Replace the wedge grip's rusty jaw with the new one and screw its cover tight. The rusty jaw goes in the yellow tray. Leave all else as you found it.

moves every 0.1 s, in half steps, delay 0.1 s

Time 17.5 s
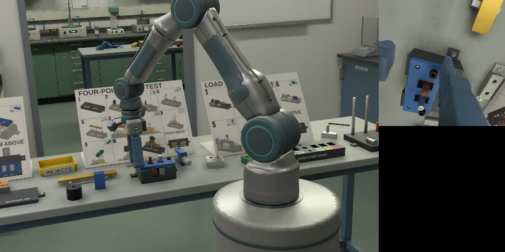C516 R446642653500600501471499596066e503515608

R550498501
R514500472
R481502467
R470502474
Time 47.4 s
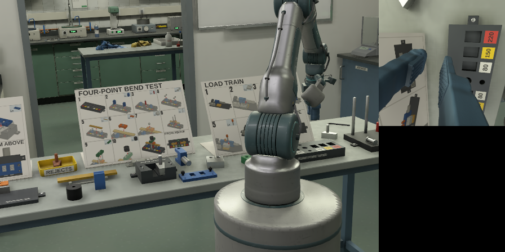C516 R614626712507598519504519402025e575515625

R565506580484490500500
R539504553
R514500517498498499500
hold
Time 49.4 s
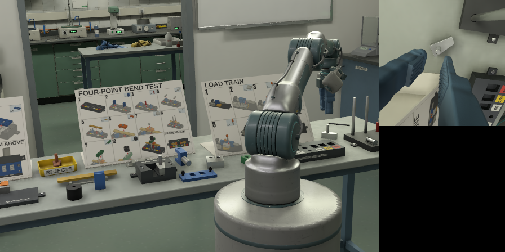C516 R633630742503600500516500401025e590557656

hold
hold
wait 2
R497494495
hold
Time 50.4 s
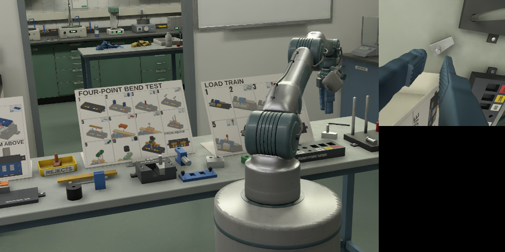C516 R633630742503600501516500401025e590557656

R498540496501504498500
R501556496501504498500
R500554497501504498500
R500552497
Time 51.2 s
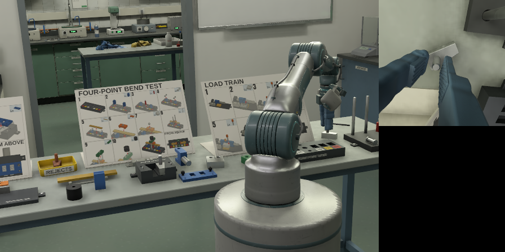C516 R634648742504600501512500401022e591562658

R498504499
hold
hold
R498496496500500500479
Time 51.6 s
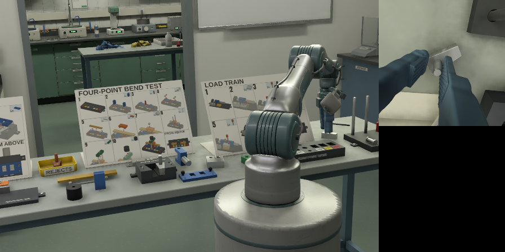C516 R634650743504600501512500401022e591564658

hold
hold
hold
R497494497
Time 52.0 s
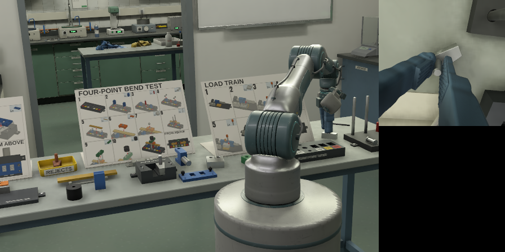C516 R634650743504600500512500401012e591564658

R497480497
R498462499
R500438497
R498426496
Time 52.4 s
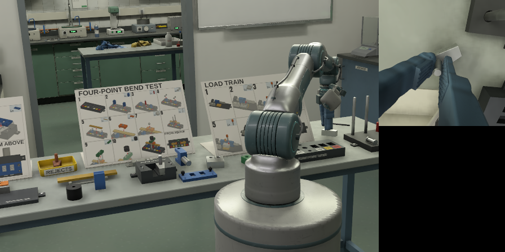C516 R634646743504600500512500401011e591562658

R498428496
R497442497
R497468497
R500486497
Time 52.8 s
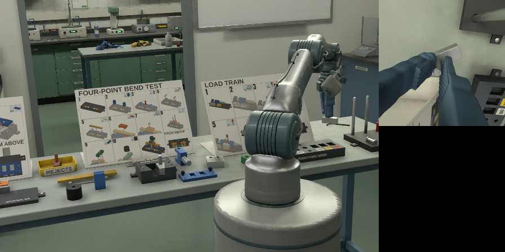C516 R634633743504600501512500401011e590559657

hold
hold
R487490475504502498500
R474482451510506498500
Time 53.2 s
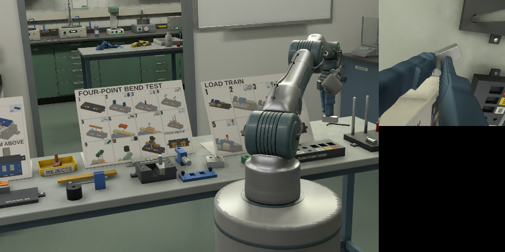C516 R634633743504600501512500401011e590559657

R462472428514508496500
R456472417515510495500
R444478415517510496500
R434480414515512497500
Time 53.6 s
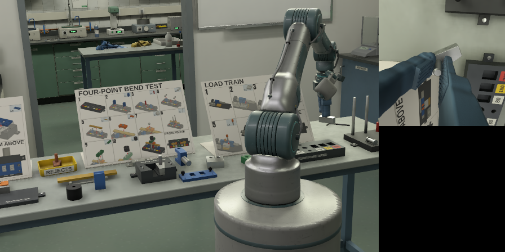C516 R626629728508599512506511401011e584533643

R423480418513510501500
R415482424509508502500
R409484434506508505500
R404488440503508508500
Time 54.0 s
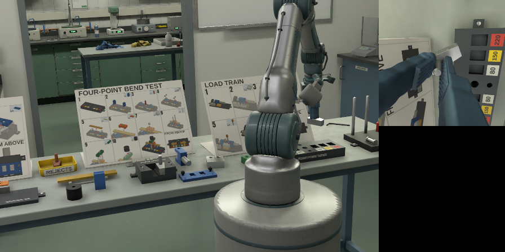C516 R610626712509597521499521402011e573514625

R399490449505506510500
R395492456505504510500
R392494459503504508500
R394496461503506508500
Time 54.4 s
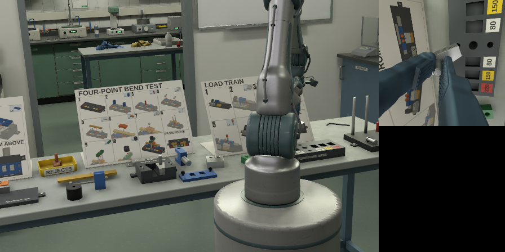C516 R589625702505597525493525403011e564506614

R394494461503506508500
R394494461503504508500
R391494461505504510500
R391494461505506510500
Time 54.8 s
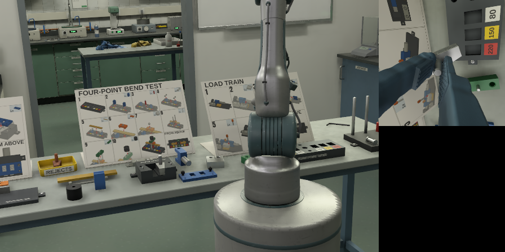C516 R566624694501596528488528405011e555502605

R394494461503506508500
R394496461503504508500
R394496461505504510500
R392496462505504510500
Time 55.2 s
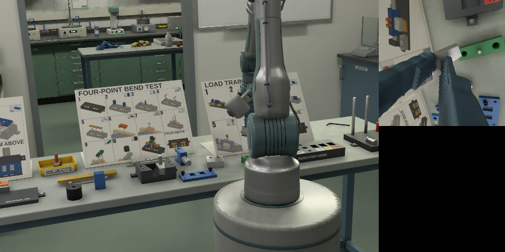C516 R544624686498595532482531407011e549499596

R392496459499506507500
R394496458493506505500
R395498456489506504500
R396498458487506502500
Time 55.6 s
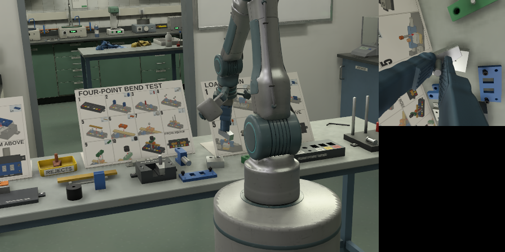C516 R522624678496595531476529407011e545498591

R396500458483506501500
R395500456483506501500
R395500456484506500500
R396498455484506500500
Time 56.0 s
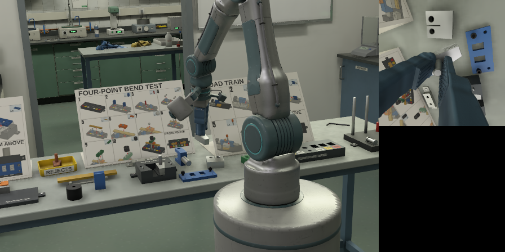C516 R500625669497598521471519406011e538499593

R396500455483508498500
R395500456483508498500
R395500456483508498500
R398500456484506500500
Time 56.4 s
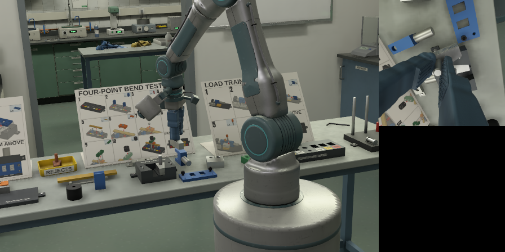C516 R478625659500600510466509406011e529501597

R405508457486506498500
R415520463487506499500
R446532477492504501500
R478538492
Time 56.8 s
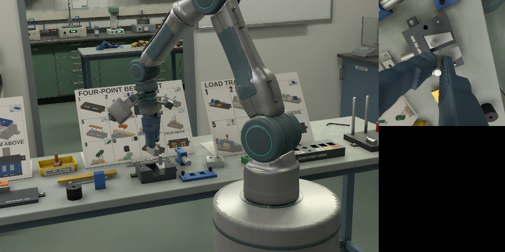C516 R459629651502600501462501408011e517506601

R498526499499500502500
hold
R501498498
hold
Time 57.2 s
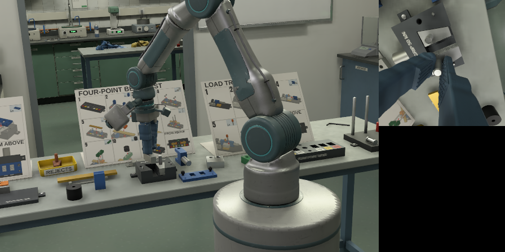C516 R458634651501600500462500408011e513508603

hold
hold
R503496500
R506496502
hold
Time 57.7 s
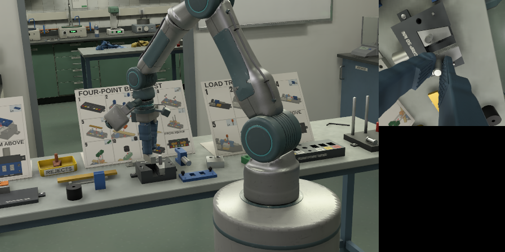C516 R458634651501600499462500408011e513508604

hold
hold
R503510497497498500500
R505522497496496502500
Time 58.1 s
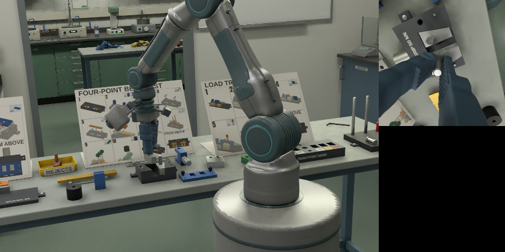C516 R458634651501600499462500408011e513508604

R504526498
R503520497
R501518498
R500518500
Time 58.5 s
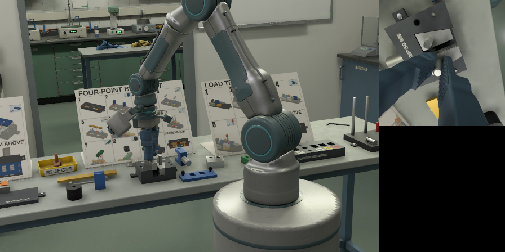C516 R459640651501600498463498407011e511510606

R500518500
R501516498
R500508497
R501502498500500500510
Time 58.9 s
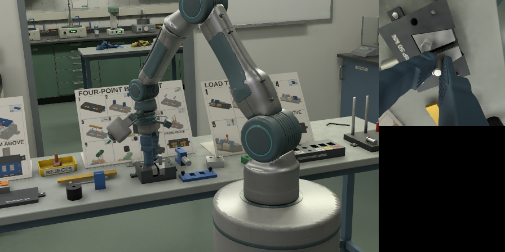C516 R458645651501600498463498407011e508512608

R501498498
R501498498
hold
hold
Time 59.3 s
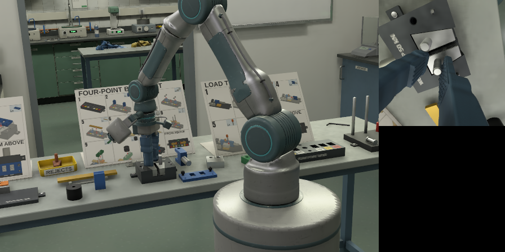C516 R458645651501600498463498407021e508512609

hold
R501474496
R501450496500502500500
R508438497502508501500
R514446499500516500540
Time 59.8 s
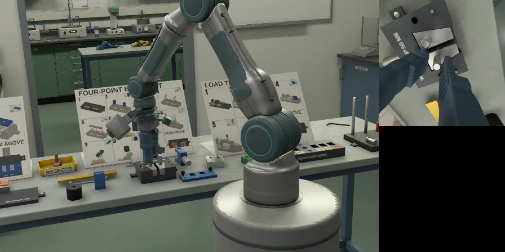C516 R458640651501600498463498407021e510510606

R517466502500526500540
R519484503503534500540
R521496503503540500528
R521496503503540500500
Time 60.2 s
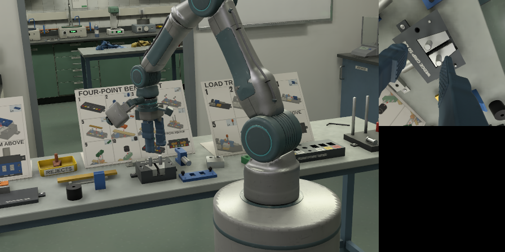C516 R461633651500600498447499415061e515507603

R523498504503538500500
R524500503503538500500
R524500503502540501500
R521498503502540501500
